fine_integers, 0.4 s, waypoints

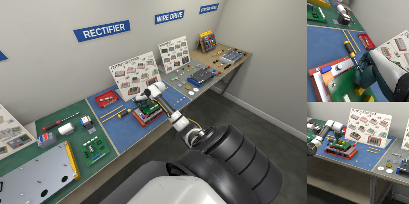R 505 -317 79, 6 4 -100, 83 56 7, 6, tips 18 32 106, 18 63 108, 7 43 72, -9 40 62, -22 40 56. Base. Head -40 48. Camera 51 -56 699, 51 -43 -74, -64 -77 0
50492,-31736,7932,14581,27409,925,593,1758,3200,10605,1799,6257,10760,667,4330,7242,-942,3970,6239,-2192,4001,5619,0,0,0,-6964,8345

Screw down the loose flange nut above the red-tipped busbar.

50681,-31612,7836,10009,29484,1367,651,1727,3077,10673,1814,6220,10756,665,4355,7354,-964,4015,6598,-2111,3915,5843,0,-1,-5,-6966,8347
